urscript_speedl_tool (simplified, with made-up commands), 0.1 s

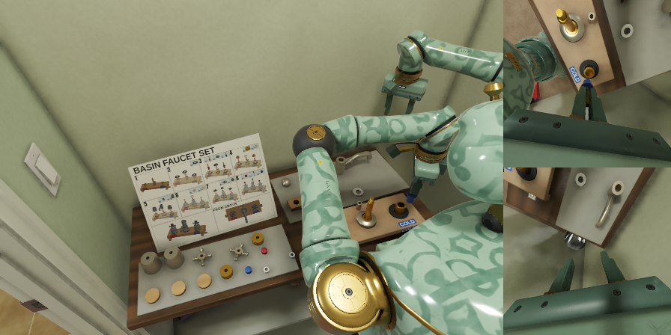R 400 595 805, 0 100 0, -80 0 59, 49. L 377 660 550, 0 100 0, 36 0 93, 7. Base. Camera 1675, -7 70 71, 99 10 0

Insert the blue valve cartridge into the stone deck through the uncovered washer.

right: speedl(in_tool([0.000, 0.000, 0.000, 0.00, 0.00, 0.00]), a=5)
right: rq_move(141)
left: speedl(in_tool([0.000, 0.002, 0.019, 0.00, 0.00, 0.00]), a=5)
left: rq_move(255)
set_base([0.000, 0.000, 0.00])
